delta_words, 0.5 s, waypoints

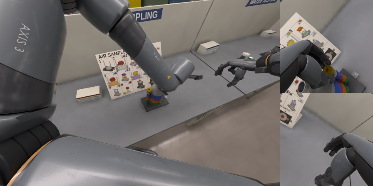R 434 347 340, 0 100 1, -17 -1 98, 65, tips 17 6 123, 27 88 125, 6 88 125, -13 41 67. L 157 413 362, 1 100 1, 3 1 -100, 24, tips 17 -25 124, 25 -66 125, 6 -66 125, -13 -41 57. Base. Camera 584, 0 81 58, 100 0 0

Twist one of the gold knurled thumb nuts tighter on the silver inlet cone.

R right 1 tipaway 0 open 1t500500500i500500500m500500500r500500499 L right 1 near 2 ccw 25 open 11t500504500i501493500m500494500r500500509
